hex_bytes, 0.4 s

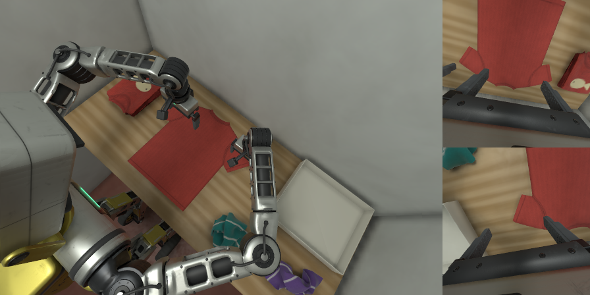R 145 717 217, 0 100 0, -77 0 64, 110. L -86 617 342, 0 100 0, -77 0 64, 110. Base. Camera 1653, 7 94 35, 100 -8 0

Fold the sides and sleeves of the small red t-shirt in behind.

7C881888A8008008002BD9B66D58F38008008002E3800800800
